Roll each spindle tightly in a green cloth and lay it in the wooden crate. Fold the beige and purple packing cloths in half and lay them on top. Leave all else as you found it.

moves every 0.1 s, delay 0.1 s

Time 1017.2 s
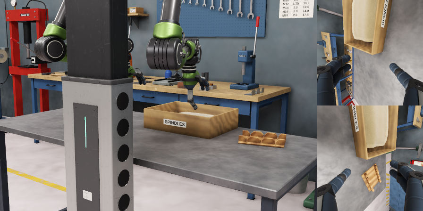C510 R545563671539575554544433560089t500446646i512553647m488552647e506513570 L475563722539575554456567440089t500554645i512447647m488447647e394512650

hold
hold
hold
hold
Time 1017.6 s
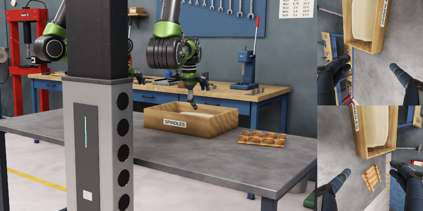C510 R546563670539575554544433560089t500446646i512553647m488552647e506512569 L475563722539575554456567440089t500554645i512447647m488447647e393511650

hold
R500500501
L500500501
hold
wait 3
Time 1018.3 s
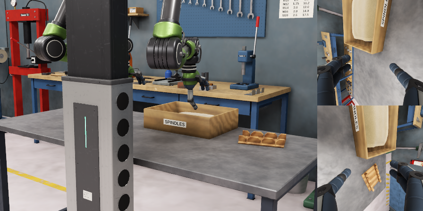C510 R546563670539575554544433560089t500446646i512553647m488552647e506512569 L475563722539575554456567440089t500554645i512447647m488447647e393511649

R500500500
hold
hold
hold
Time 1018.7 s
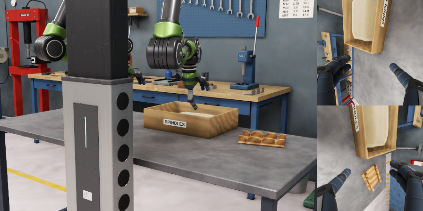C510 R546563670539575554544433560089t500446646i512553647m488552647e506512569 L475563722539575554456567440089t500554645i512447647m488447647e393511649

hold
hold
hold
hold
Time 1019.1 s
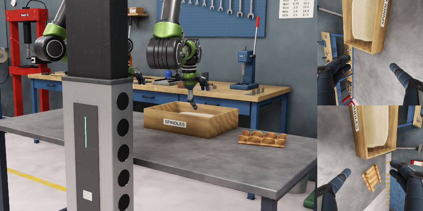C510 R546563670539575554544433560089t500446646i512553647m488552647e506512569 L475563722539575554456567440089t500554645i512447647m488447647e393511649

done
